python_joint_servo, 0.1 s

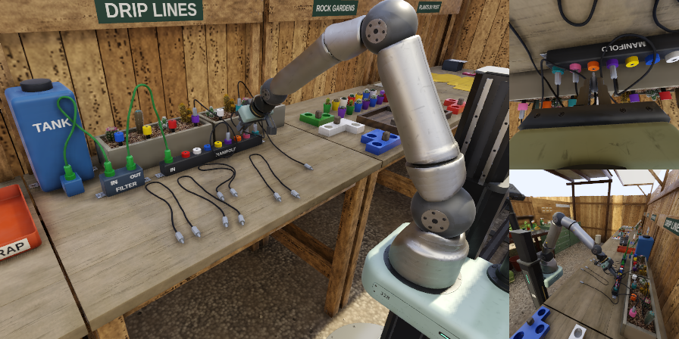R joints 81 24 -9 104 -1 8 7, 47 -651 99, -4 -71 -71, 100 -6 0, 12. Torso joints 382. Camera 695 148 495, -58 -66 -48, -75 66 2
arm.servo_j([1.416, 0.412, -0.155, 1.818, -0.025, 0.131, 0.122])
arm.gripper.move(0.012)
torso.move(0.382)

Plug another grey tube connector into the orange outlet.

arm.servo_j([1.442, 0.463, -0.132, 1.769, -0.021, 0.106, 0.111])
arm.gripper.move(0.000)
